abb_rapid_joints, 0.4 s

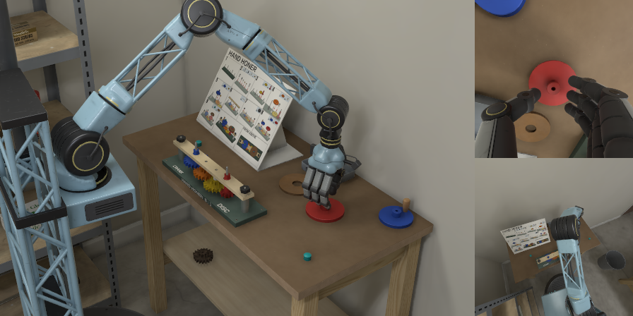R joints -5 47 -38 93 33 52 112, 728 -260 65, -3 -2 -100, -92 -39 3, 48, tips 0 -37 175, 30 35 178, 0 35 178, -30 34 178. Torso joints 494. Base. Camera -333 -1745 1321, 39 76 -53, 89 -46 0
MoveAbsJ [-4.6,47.3,-37.6,93.0,32.6,52.4,112.0], vmax, fine, tool0;
g_MoveTo 48.4;
Set_thumb [0.0,-36.9,175.5];
Set_index [30.3,34.7,177.8];
Set_middle [0.0,34.8,177.8];
Set_ring [-30.3,33.9,177.7];
Set_torso [494.2];
Set_base [0.0,0.0,0.0];

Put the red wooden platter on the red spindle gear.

MoveAbsJ [-3.9,48.8,-36.7,93.1,33.5,50.7,111.3], vmax, fine, tool0;
g_MoveTo 48.3;
Set_thumb [0.0,-37.1,175.3];
Set_index [30.3,35.2,177.8];
Set_middle [0.0,35.2,177.8];
Set_base [-0.1,0.0,0.0];
